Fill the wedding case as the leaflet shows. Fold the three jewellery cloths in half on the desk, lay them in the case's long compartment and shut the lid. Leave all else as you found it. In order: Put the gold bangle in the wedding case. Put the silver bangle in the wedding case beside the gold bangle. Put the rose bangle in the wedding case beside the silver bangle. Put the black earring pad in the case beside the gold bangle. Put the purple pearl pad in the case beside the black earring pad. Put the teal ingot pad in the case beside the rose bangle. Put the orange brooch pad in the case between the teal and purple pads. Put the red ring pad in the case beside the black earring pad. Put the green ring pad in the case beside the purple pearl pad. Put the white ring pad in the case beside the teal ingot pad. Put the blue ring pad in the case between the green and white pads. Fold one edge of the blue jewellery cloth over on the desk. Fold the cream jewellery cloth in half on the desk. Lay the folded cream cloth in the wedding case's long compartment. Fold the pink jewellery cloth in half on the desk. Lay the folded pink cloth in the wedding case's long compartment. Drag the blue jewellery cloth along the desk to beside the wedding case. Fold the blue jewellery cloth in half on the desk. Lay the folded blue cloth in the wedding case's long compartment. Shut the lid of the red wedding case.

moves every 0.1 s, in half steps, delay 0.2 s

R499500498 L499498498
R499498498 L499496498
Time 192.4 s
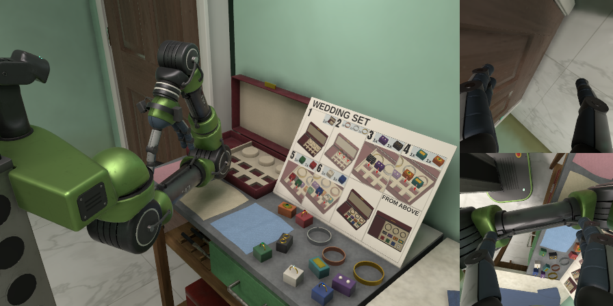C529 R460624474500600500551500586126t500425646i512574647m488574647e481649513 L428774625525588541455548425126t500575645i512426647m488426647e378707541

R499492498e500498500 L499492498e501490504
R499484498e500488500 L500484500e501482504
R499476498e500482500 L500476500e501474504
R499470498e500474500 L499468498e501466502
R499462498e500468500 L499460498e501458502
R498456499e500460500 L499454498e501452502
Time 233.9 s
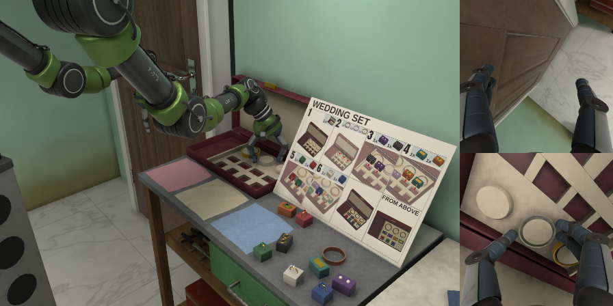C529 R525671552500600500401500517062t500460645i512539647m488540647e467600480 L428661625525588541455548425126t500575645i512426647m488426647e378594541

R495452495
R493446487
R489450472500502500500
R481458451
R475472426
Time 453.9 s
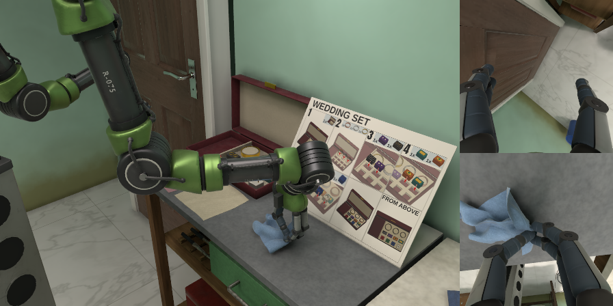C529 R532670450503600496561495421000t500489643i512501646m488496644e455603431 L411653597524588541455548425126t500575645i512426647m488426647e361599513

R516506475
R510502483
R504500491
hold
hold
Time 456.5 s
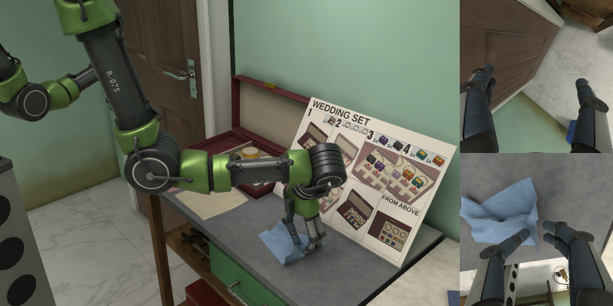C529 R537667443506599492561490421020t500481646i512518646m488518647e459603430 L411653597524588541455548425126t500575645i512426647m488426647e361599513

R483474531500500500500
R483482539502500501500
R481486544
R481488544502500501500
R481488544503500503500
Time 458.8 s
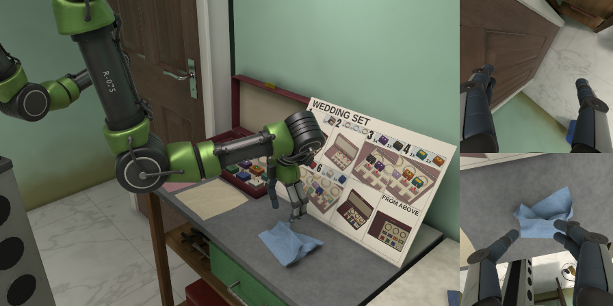C529 R529659463505600493553491416058t500462646i512537647m488537647e452604432 L411653597524588541455548425126t500575645i512426647m488426647e361599513

R498506492502544499500
R498506494504544499500
R498508494504544499500
R498508494504544499500
R498506492502544499500
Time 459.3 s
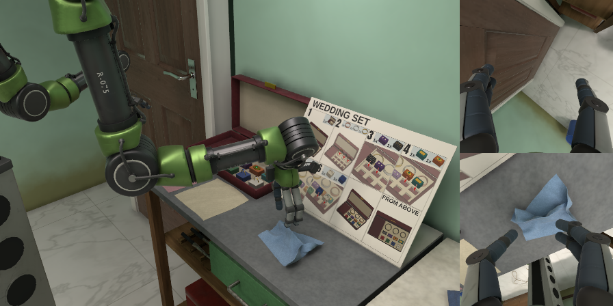C529 R529660462503600493527493404061t500460646i512538647m488539647e448604431 L411653597524588541455548425126t500575645i512426647m488426647e361599513

R498506492502544499500
R498506492502544499500
R498506492501544498500
R496508493501544498500
R498506492504544499500
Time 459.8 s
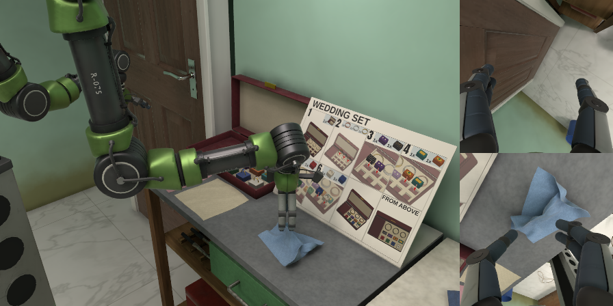C529 R529662461500600495490495401061t500460646i512538647m488539647e443605430 L411653597524588541455548425126t500575645i512426647m488426647e361599513

R498506494504544499500
R498506492502544499500
R498508494501544498500
R498508494501544498500
R498506492502544499500
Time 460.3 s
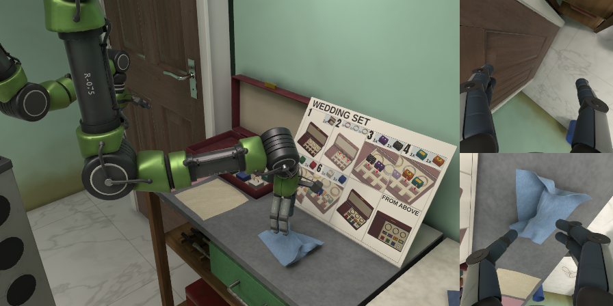C529 R529664459499600496457496410061t500460646i512538647m488539647e437605429 L411653597524588541455548425126t500575645i512426647m488426647e361599513

R498506492502542499500
R498506492504542499500
R498506494502536499500
R498504494501530498500
R499502496499522498500
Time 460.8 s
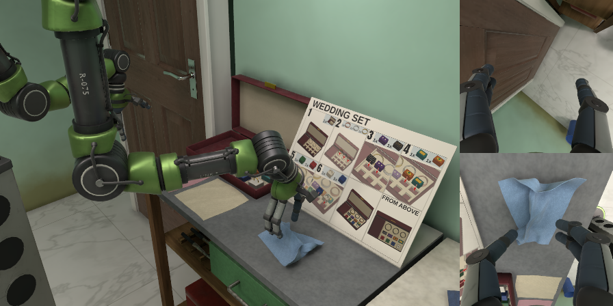C529 R529666458498600499430498429061t500460646i512539647m488539647e433604428 L411653597524588541455548425126t500575645i512426647m488426647e361599513

R497502497500514500500
R498500499
R498500499500502500500
hold
hold
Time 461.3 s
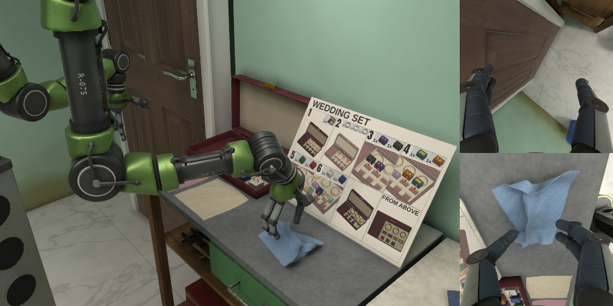C529 R529666458498600499421498439061t500460646i512539647m488539647e432604428 L411653597524588541455548425126t500575645i512426647m488426647e361599513

R499502498
R499506498
R498514499502500499500
R498522499
R498526499501500498500
R498526501
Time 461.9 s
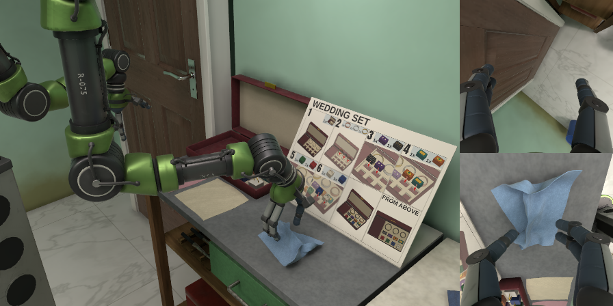C529 R529668458499600500421499439061t500460646i512539647m488539647e431604428 L411653597524588541455548425126t500575645i512426647m488426647e361599513

R498520501
R498516501
hold
hold
hold
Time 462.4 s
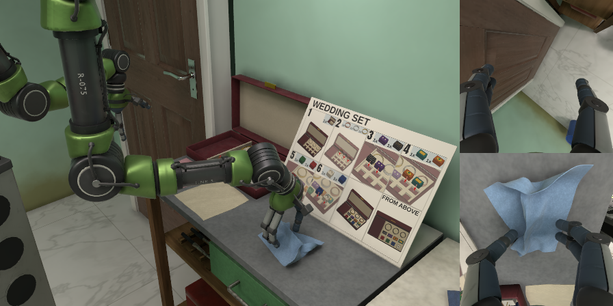C529 R528673458500600500421500439061t500460646i512539647m488539647e431604428 L411653597524588541455548425126t500575645i512426647m488426647e361599513

hold
R498502499
R498506499
R498510499
R499510498
R499510498
R499510498
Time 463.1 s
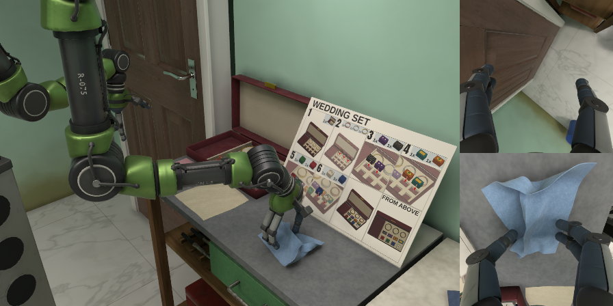C529 R528674458500600500421500439061t500460646i512539647m488539647e432604428 L411653597524588541455548425126t500575645i512426647m488426647e361599513

R499510498
R498498499
Rt500499500
hold
hold
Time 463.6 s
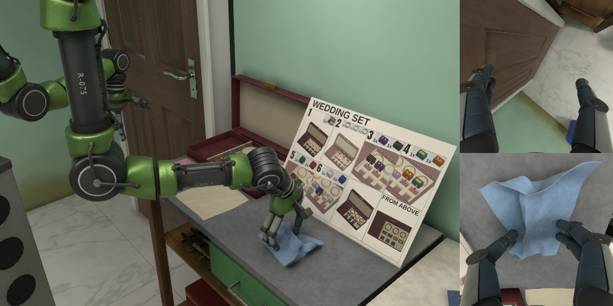C529 R528675458500600500421500438061t500461646i512539646m488539647e432604428 L411653597525588541455548425126t500575645i512426647m488426647e361599513

hold
hold
R499500498t500491500i500508500m500508500
R499502498t500483500i500517500m500517500
Rt500477500i500524500m500526500
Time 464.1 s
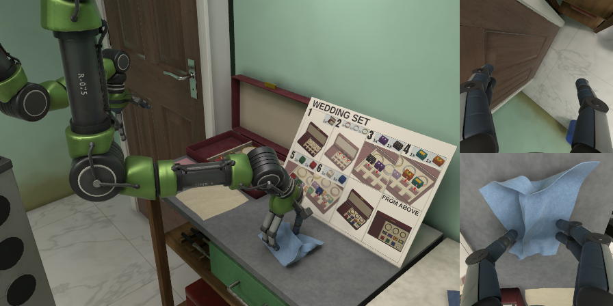C529 R528675458500600500421500439062t500460646i512539646m488539647e432604428 L411653597524588541455548425126t500575645i512426647m488426647e361599513

R497504497t500475500i500527500m500532498
Ri500520499m500530496
Rt500491499i500510499m500524493
Rt500497499m500506498
Rt500498499m500494502
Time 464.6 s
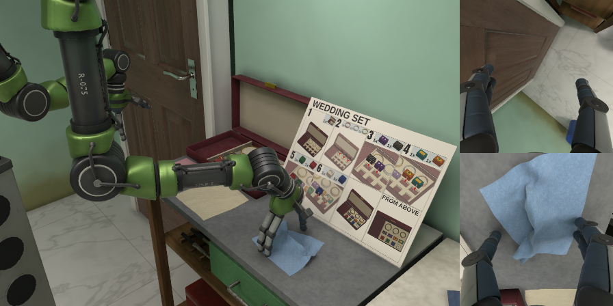C529 R528676458499600500421499439125t500430646i512570647m488573646e432604428 L411653597524588541455548425126t500575645i512426647m488426647e361599513

R500502500i500499500m500490503
Rm500493502
R498502499
Ri500498501m500499501
hold
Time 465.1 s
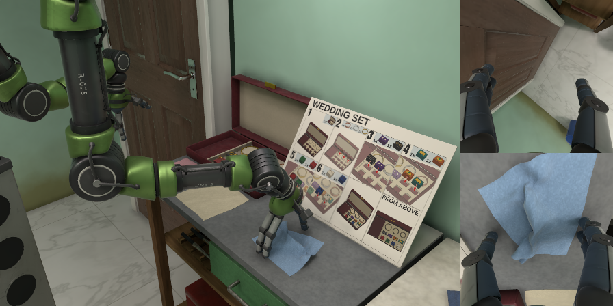C529 R528676458500600500421500439126t500426645i512574646m488573646e432604428 L411653597525588541455548425126t500575645i512426647m488426647e361599513

R498502499i500497501
R497504497
Rm500499500
R497502497
Rt500501501i500497501
R495502497
Rt500502501
R495504497
hold
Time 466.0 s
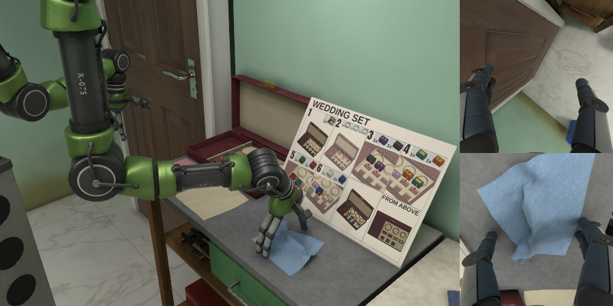C529 R528676457500600500421499439126t500425645i512572646m488572647e431604428 L411653597525588541455548425126t500575645i512426647m488426647e361599513

Rt500502501
R495502497t500503501
hold
R495504495
Ri500499501m500501500
hold
R495504497
R495504497
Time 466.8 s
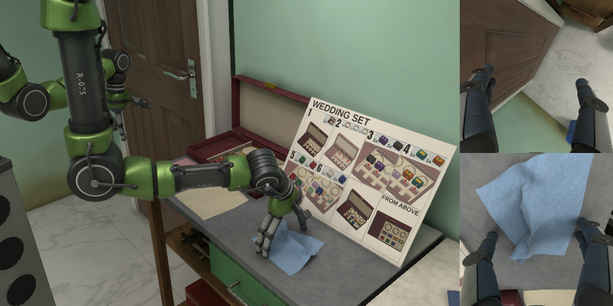C529 R528676457500600500421500439126t500427646i512571647m488572647e431604428 L411653597525588541455548425126t500575645i512426647m488426647e361599513

Ri500501500
R495502495
Rt500502500
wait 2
Ri500502499
hold
Ri500503498
hold
R498498499500502500500t500500501i500503499
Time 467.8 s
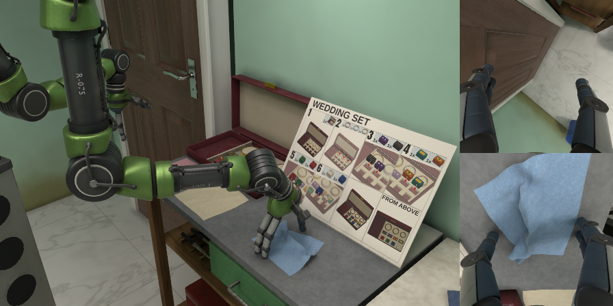C529 R527676457500600500421499439126t500428645i512571647m488572647e430604427 L411653597525588541455548425126t500575645i512426647m488426647e361599513

R498494499
R498488499501504502500i500501500
R499484498499504502500i500499500
R500486500i500498501
R500490500498502501500t500499500
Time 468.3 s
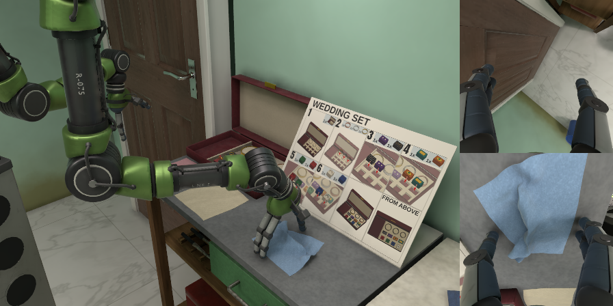C529 R527675457499600500420499440126t500427646i512574646m488572647e430604427 L411653597524588541455548425126t500575645i512426647m488426647e361599513

Rt500499499
hold
hold
hold
Rt500504500i500496500m500496500
R498496501t500513500i500488500m500488500
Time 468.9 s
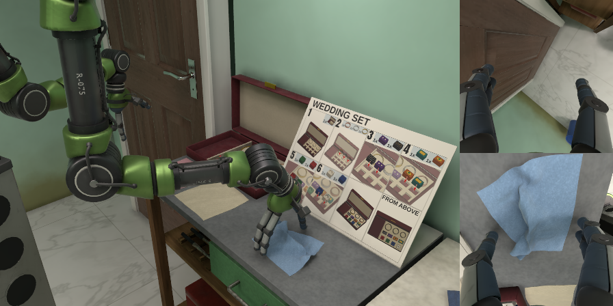C529 R527674457498600499419498441126t500427645i512572647m488572647e430604427 L411653597524588541455548425126t500575645i512426647m488426647e361599513

R498494501m500488500
R500494500t500512500i500490500m500489500
R500494500t500512500i500489500m500489500
R500494500t500512500i500489500m500489500
R500494500t500512500i500489500m500489500
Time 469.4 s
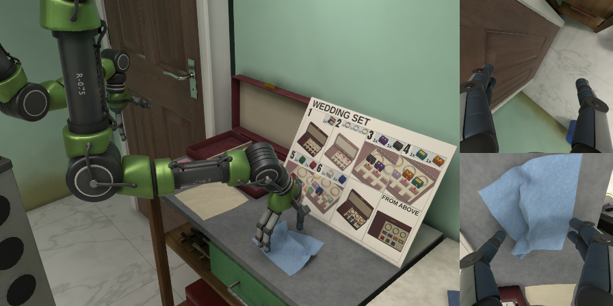C529 R527673457498600499419498441099t500442646i512558647m488558647e430604427 L411653597524588541455548425126t500575645i512426647m488426647e361599513

R498494501t500512500i500489500m500489500
R498494501t500512500i500489500m500489500
R498494501t500511500i500489500m500488500
R500494500t500505500i500495500m500495500
R500494500t500503500i500495500m500495500
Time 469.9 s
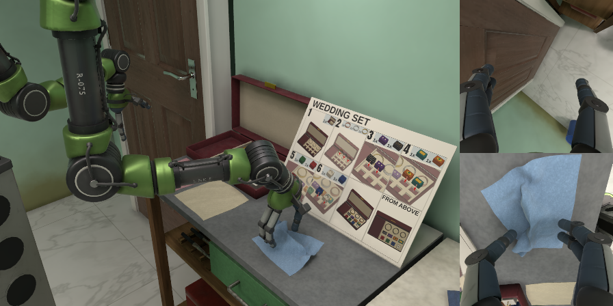C529 R527672457499600499419498441063t500461646i512541647m488541647e430604427 L411653597524588541455548425126t500575645i512426647m488426647e361599513

R500494500t500503499i500498499m500498499
R500494500t500509498i500493499m500493499
Rt500502500i500498500m500498500
R502496499t500498500i500499500
R502498501t500496501
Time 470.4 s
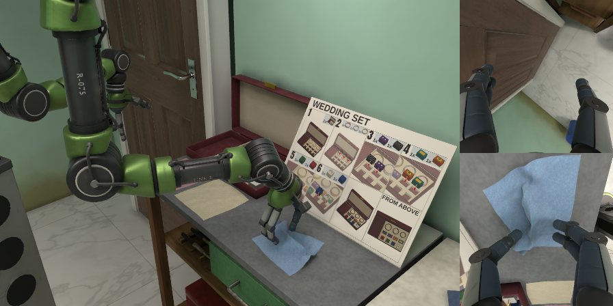C529 R527671457498600499419498441046t500470644i512533646m488532646e431604427 L411653597524588541455548425126t500575645i512426647m488426647e361599513

hold
hold
hold
R498508499
R498516499
R498516499
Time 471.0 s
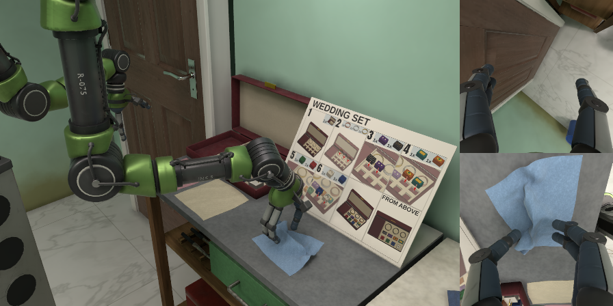C529 R528671458498600499419498441050t500466645i512533646m488533647e431604427 L411653597524588541455548425126t500575645i512426647m488426647e361599513

hold
hold
R500498500
hold
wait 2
R499500498
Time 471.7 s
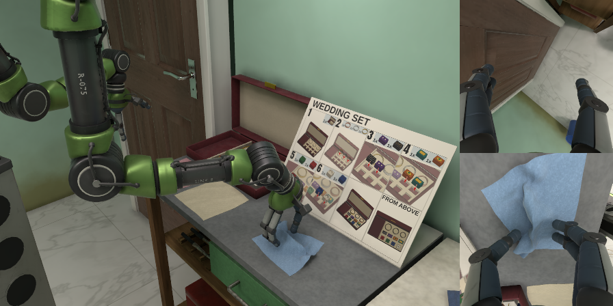C529 R528673458498600499419498441050t500466645i512533646m488533647e431604427 L411653597524588541455548425126t500575645i512426647m488426647e361599513

R499504498
R499506498
R498508499
R498510499
R498510499
R498510499
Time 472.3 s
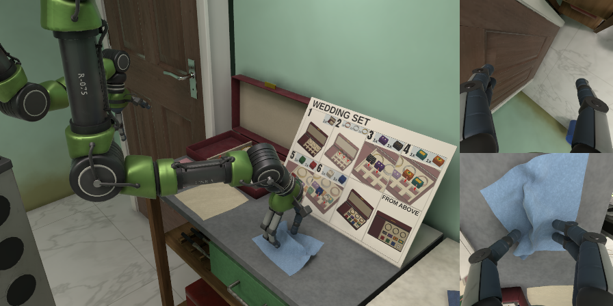C529 R528674458499600499419498441050t500466645i512533646m488533647e432604428 L411653597524588541455548425126t500575645i512426647m488426647e361599513

R500510500
R498512499
R498498499
Rt500498501
hold
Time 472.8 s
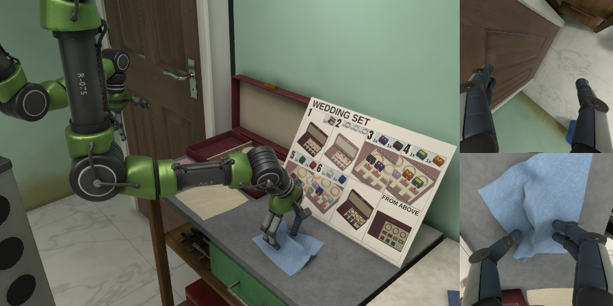C529 R528676458499600499419499441049t500467645i512533646m488533647e432604428 L411653597525588541455548425126t500575645i512426647m488426647e361599513

hold
hold
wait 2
R499504498
R499508498t500499500
R498510499
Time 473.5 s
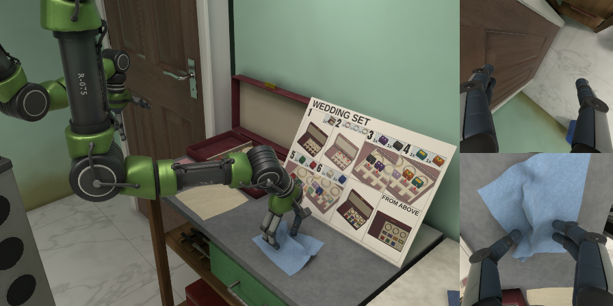C529 R528675458499600499419498441050t500466646i512533646m488533647e432604428 L411653597525588541455548425126t500575645i512426647m488426647e361599513

R498510499t500498500
R498510499
hold
R498510499
Rt500497500
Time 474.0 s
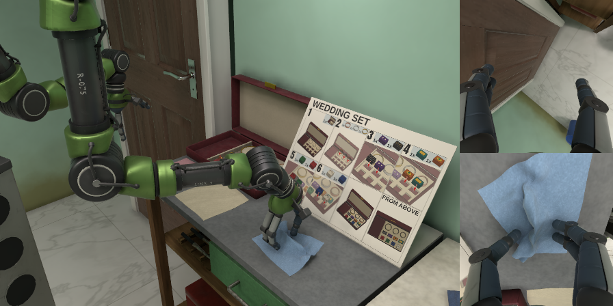C529 R528676458499600499419499441050t500467645i512533646m488533646e432604428 L411653597525588541455548425126t500575645i512426647m488426647e361599513

hold
Rt500497501
hold
Rt500491501i500506500m500506500
R495510497t500480500i500516500m500516500
R495512495t500476500i500519500m500520500
R495510495t500475500i500518500m500519500
R492510494t500481499i500514499m500515499
R492512494t500487498
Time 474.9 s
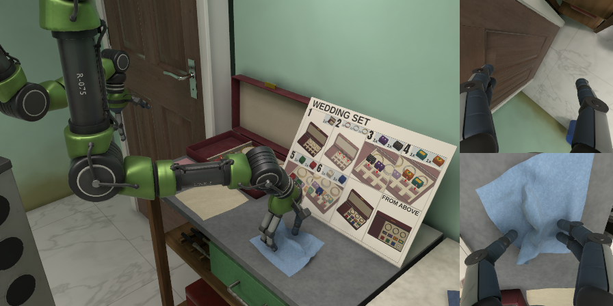C529 R528676458499600499419499441069t500457645i512543646m488543646e432604427 L411653597525588541455548425126t500575645i512426647m488426647e361599513

R492510494t500496500i500501500m500501500
R494510493t500514501i500488501m500487501
R492510492t500531499i500478500m500477500
R490512492t500542495i500469498m500469498
R490512492t500536494i500474497m500473497
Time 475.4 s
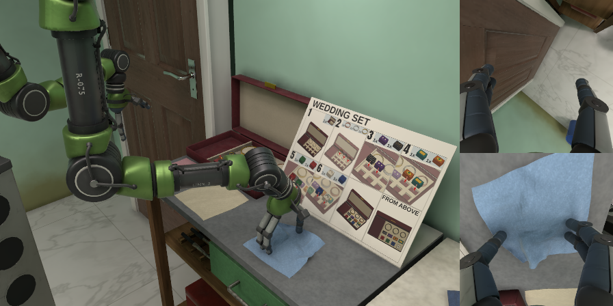C529 R527676457499600499419499441095t500442645i512554646m488553646e431604427 L411653597525588541455548425126t500575645i512426647m488426647e361599513

R490512492t500525494i500479496m500478496
R497510495t500509499i500484498m500484498
Rt500498502i500491500m500490500
R502506499t500495504i500498502m500493501
Rt500495503i500501502m500494501
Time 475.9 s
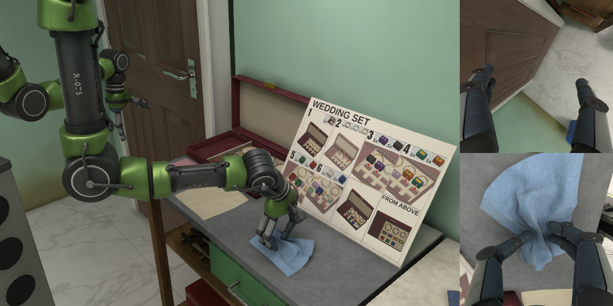C529 R525676456498600498419497441021t500486640i512522643m488526644e429604427 L411653597525588541455548425126t500575645i512426647m488426647e361599513

Rt500495503i500502502m500495501
hold
R502508499t500494502i500502501m500496501
R502504499t500486503i500511502m500505502
R502500499t500471503i500525502m500520502
R502500501t500464502i500532501m500528501
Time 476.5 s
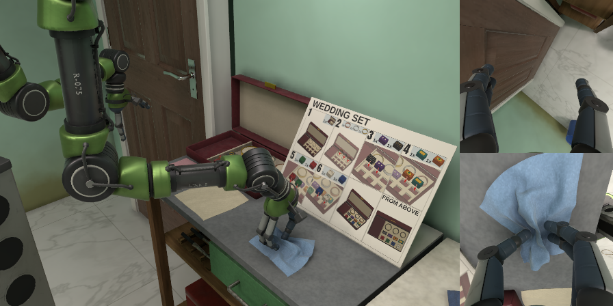C529 R525676456498600498419497441024t500482643i512520645m488526646e429604427 L411653597525588541455548425126t500575645i512426647m488426647e361599513

R502506499t500467500i500529499m500528499
R502510499t500472498i500517498m500521497
Rt500479497i500506499m500507499
R504508501t500483497m500501500
Ri500499500m500498500
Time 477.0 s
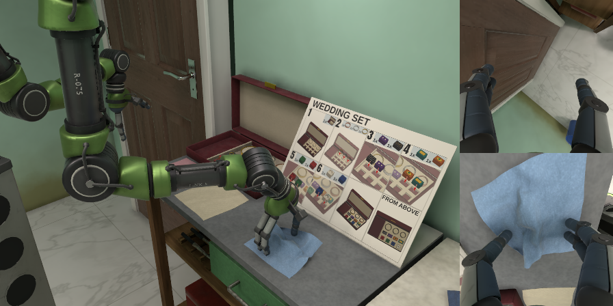C529 R525676456499600499419499441090t500448646i512555647m488555647e429604427 L411653597525588541455548425126t500575645i512426647m488426647e361599513

R504504501t500501501i500497501m500497501
R502500499t500514503i500491501m500491501
R502500501t500523502i500485501m500486501
Rt500528501i500481501m500482501
R502502499i500486500m500486500
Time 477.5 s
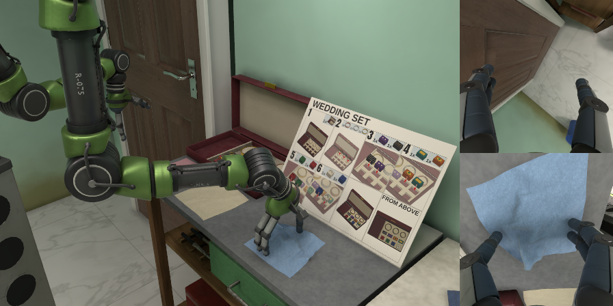C529 R526676457499600499419498441103t500436645i512556646m488557646e430604427 L411653597525588541455548425126t500575645i512426647m488426647e361599513

Rt500514499i500490499m500490499
R499504498t500509499i500491499m500491499
R499502498t500507499i500493499m500493499
R500502500
Rt500504500i500497500m500497500
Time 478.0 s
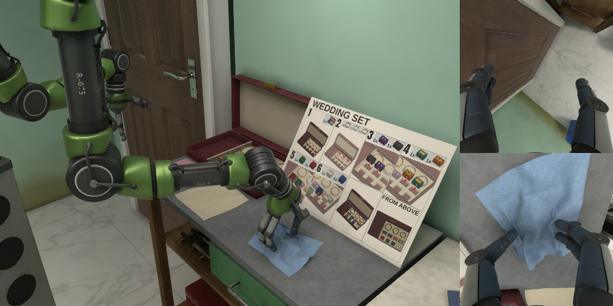C529 R527676457499600499419499441059t500461645i512536646m488538646e430604427 L411653597525588541455548425126t500575645i512426647m488426647e361599513

R500502500
R500502500
hold
R500502500
R500502500
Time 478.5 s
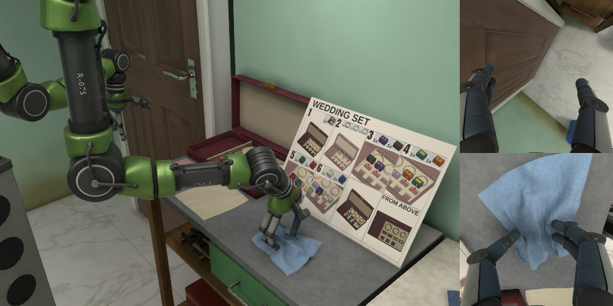C529 R527676457499600499419499441050t500465645i512532646m488533646e431604427 L411653597525588541455548425126t500575645i512426647m488426647e361599513

R502502499
hold
hold
Rt500499501
hold
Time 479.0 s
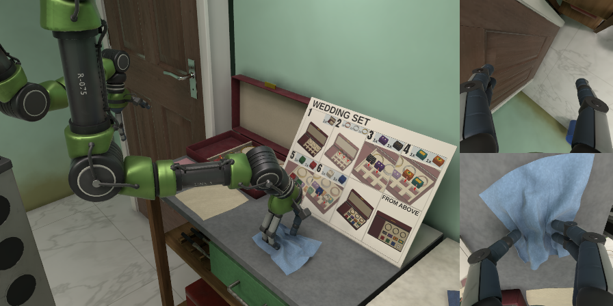C529 R528676458499600499419498441048t500467645i512532646m488533646e432604427 L411653597525588541455548425126t500575645i512426647m488426647e361599513

hold
Ri500499500
R498500499t500499500
R498498499
R499494498i500501500
R499488498i500502500
R499482498
R498478501
R496478501
R497480503
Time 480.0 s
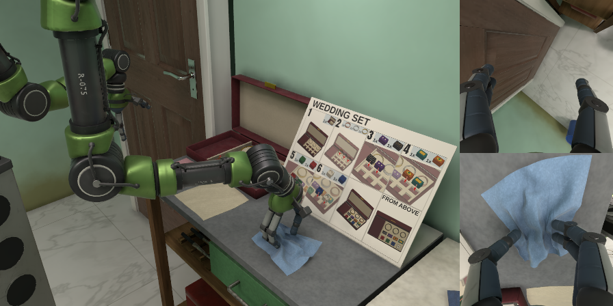C529 R528674458499600499419498441049t500466645i512532646m488533646e431604427 L411653597524588541455548425126t500575645i512426647m488426647e361599513

R495480503
R495480503
R495480503
R497484503
R496488501
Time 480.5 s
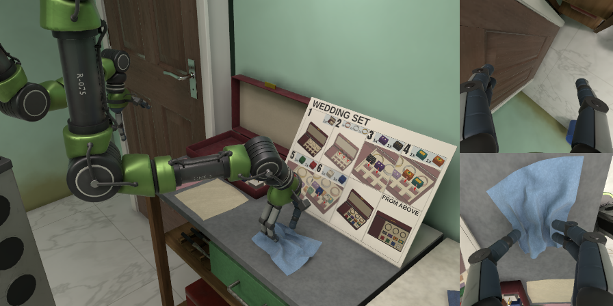C529 R527670458499600499419498441049t500466645i512533646m488533646e430604427 L411653597524588541455548425126t500575645i512426647m488426647e361599513

R498492501
hold
hold
hold
R499498502t500504500i500496500m500496500
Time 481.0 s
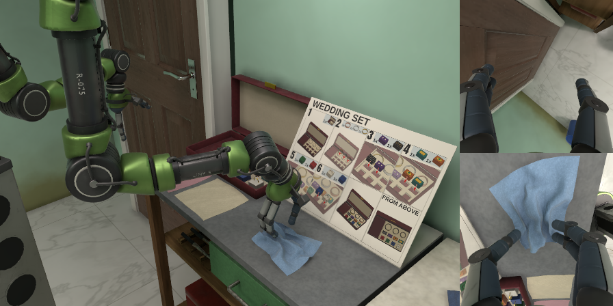C529 R527667459498600499419498441049t500466645i512533646m488533646e430604427 L411653597524588541455548425126t500575645i512426647m488426647e361599513

R500498506
R500498515502498499500t500504500i500496500m500496500
R499496521502496499500t500504500i500496500m500496500
R498496525502494499500t500504500i500496500m500496500
R498496525t500504500i500496500m500496500
R500496525501496498500t500504500i500496500m500496500
